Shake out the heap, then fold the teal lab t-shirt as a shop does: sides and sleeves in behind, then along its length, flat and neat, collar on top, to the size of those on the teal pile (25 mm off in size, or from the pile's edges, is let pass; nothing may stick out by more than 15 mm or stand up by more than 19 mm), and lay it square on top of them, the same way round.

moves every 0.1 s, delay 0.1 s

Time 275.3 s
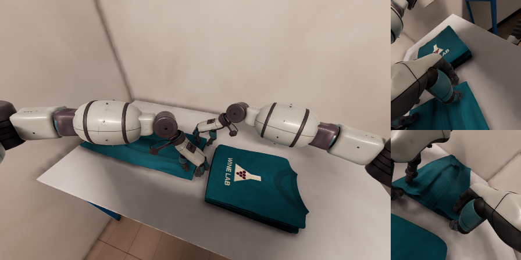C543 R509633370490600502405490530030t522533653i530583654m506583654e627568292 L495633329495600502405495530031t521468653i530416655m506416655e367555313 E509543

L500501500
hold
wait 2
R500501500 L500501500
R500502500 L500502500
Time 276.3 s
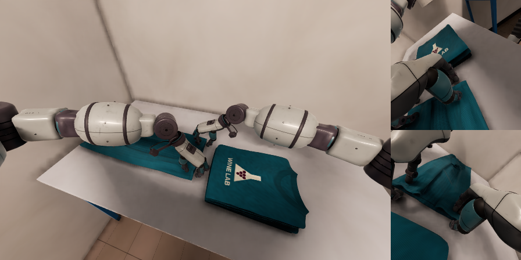C543 R509635371490600502405490530030t522533653i530583654m506583654e626569292 L495635329495600502405495530031t521468653i530416655m506416655e367556313 E509543

L500503500
L500504500t501501500
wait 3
Rt500504500i500498500m500497500 Lt501496500i500503500m500504500
R500503500t500506500i500496500m500495500 Lt501495500i500504500m500505500
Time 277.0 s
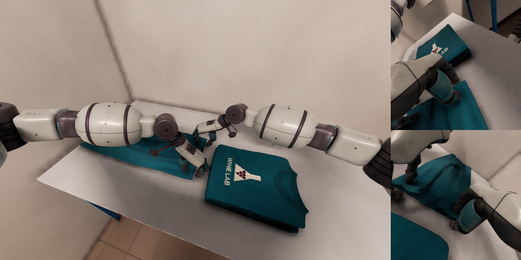C542 R509635371491600502405490530030t521533653i530583654m506583654e626569293 L495635329495600502405495530032t521469653i530416654m506416655e367556314 E509543

Rm500495500 Lm500505500
Rt500505500i500496500m500495500 Lt500495500i500505500m500505500
Rt500505500i500496500m500495500 L499503500i500504500m500505500
Ri500496500m500495500 Lt500495500i500505500m500505500
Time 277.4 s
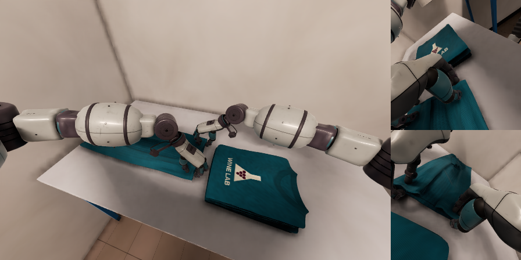C542 R509635371491600502405490530021t521537653i530579654m506578655e626569293 L495635329495600502405494530024t521465653i530420654m506422655e367556314 E509543

R500504500t500505500i500495500m500495500 Lt500494500i500505500m500505500
Rt500505500i500495500m500494500 Li500505500m500505500
Rt500505500i500495500m500494500 Lt501493500i500505500m500506500
Rt500506500i500495500m500494500 Lt501499500i500505500m500506500
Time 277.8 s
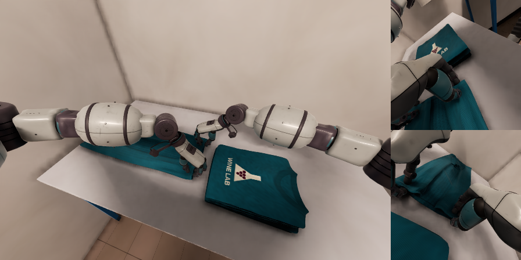C542 R509635371491600503405490530011t521542654i530574655m506572655e626569293 L495635329494600502405494530015t521462654i530426655m506428655e367556314 E509543

Rt500506499i500495500m500493499 Lt501499499i500505500m500506499
Rt500506499i500494500m500493499 Li500506500m500506499
R501503500500500500500t500506499i500494499m500498499 L500503501i500507499m500506499
R501504500i500493500 Li500507499m500505500
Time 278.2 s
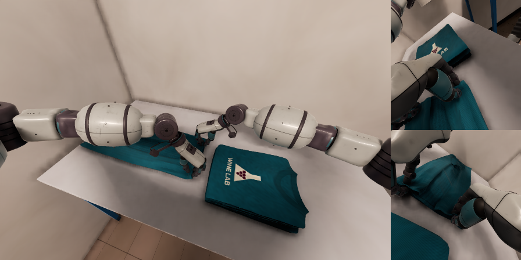C542 R509635371490599503405490530001t522547654i530569655m505566655e626569293 L495635329494600502405494530009t521462654i530431655m506434655e368556314 E509543

Rt500506500i500493499 Lt500498500i500506499m500501500
Rt500507498i500494498m501497499 L500503500t501485497i500508497m500503498
Rt502521492i499486494m501491497 Lt503472491i499516493m501508495
Rt503533485i498477489m501487495 Lt504463485i499521489m501511493
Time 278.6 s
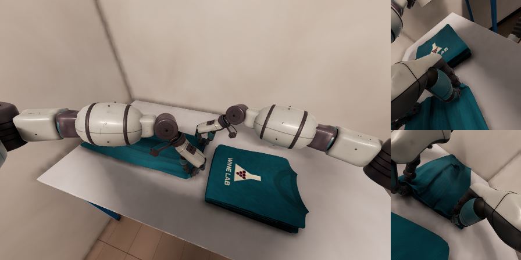C542 R509635371490599503405489530000t522548654i530566656m506566654e626569293 L495635329494600502405494530002t521461653i530438654m506438654e367556314 E509543

Rt504536483i498474488m501487494 Lm501510495
hold
L500503500i500522490
Lt505467486m501510495
Li500523489
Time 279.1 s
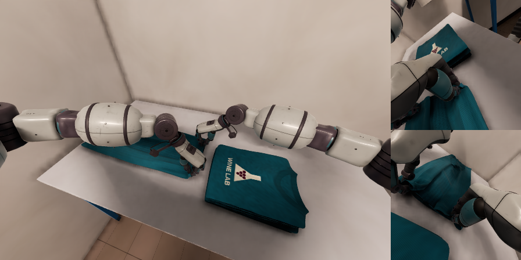C542 R509635371490599503405489530000t522550653i530565655m506563654e626570293 L495635329495600502405494530000t521456652i528438654m506440653e367556314 E509543

L500504500
Li499523489
L500503500t504466486
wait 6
R501501501 L500501500
R501497501 L500497500
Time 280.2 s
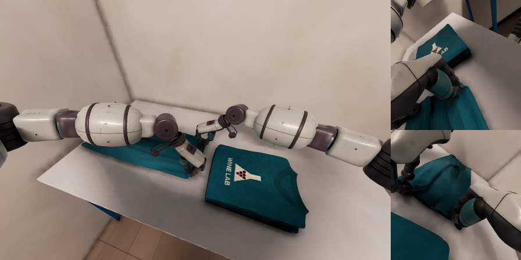C542 R509635371490599503405489530000t522550653i530565655m506563654e626570293 L495635329495600502405494530000t522456653i530439654m508440653e367556314 E509543

R501492501 L500492499
R501487500 L500486499
R502483500 L501483499
R503482500500500501500 L502481499500500501500
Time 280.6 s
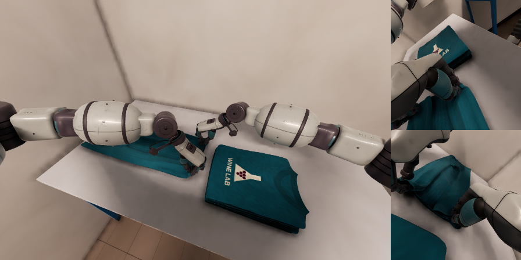C543 R509632370490599503405490530000t522551653i530565655m506562654e627568292 L495632328495600502405495530000t522456653i530439654m508440653e367555313 E509543

R504481500501500502500 L503481498500500502500
R505482499501500503500 L505481498501500503500
R505483499e507493495 L505483498501500503500e507487508
R505485499500500502500e506493496 L505485499501500503500
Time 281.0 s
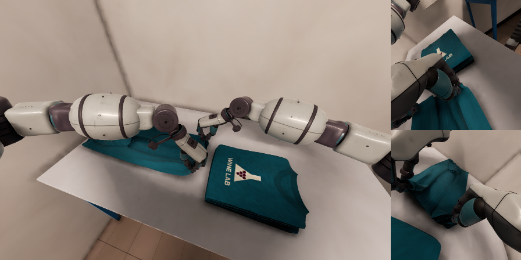C543 R510624370488599504405487530000t522551653i530565655m506562654e629566291 L496624328493600502405492530000t522456653i530439654m508440653e368552314 E509543

R504488500500500502500e505495497 L503488499
R502492500 L502492499500500501500
R501497500500500501500 L501496500
hold
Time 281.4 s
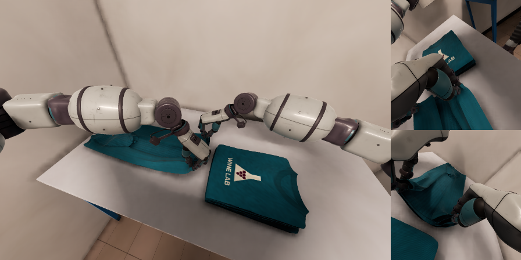C543 R512619370486599504406485529000t522551653i530565655m506562654e631564290 L497619327490599503405489529000t522456653i530439654m508440653e370548316 E509543

hold
hold
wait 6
R500502500 L501502499
R501505500500500499500 L501505499
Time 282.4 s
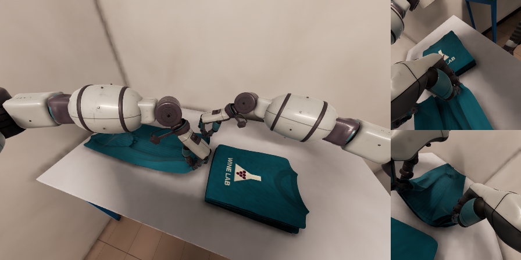C543 R512618370485599504406484529000t522551653i530565655m506562654e631564289 L498618327490599503405489530000t522456653i530439654m508440653e370548316 E509543

R502509499 L502509499
R502511499500500499500 L503512499500500499500
R503514499500500499500 L504514498499500498500
R503515499500500498500 L503515498499500498500
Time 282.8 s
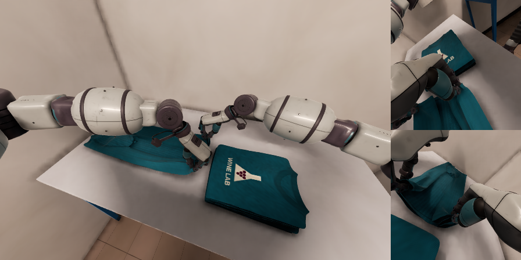C543 R513622370486599504406485529000t522551653i530565655m506562654e631565289 L498622327490599503405490530000t522456653i530439654m508440653e371549317 E509543

R503516499 L502515498500500498500
R502515499500500498500 L502515499500500498500e500506499
R502515499499500498500 L502515499499500498500
R501513500499500498500 L502513500499500498500
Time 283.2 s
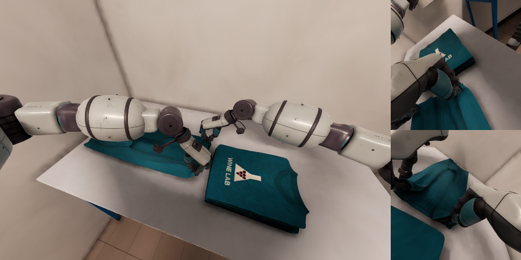C543 R514628370488599504405488529000t522551653i530565655m506562654e631567289 L500628326493600502405492530000t522456653i530439654m508440653e371553316 E509543

R501511500 L501511500
R500507500500500499500e499497502 L500507500500500499500
Re500497501 L500504499
hold
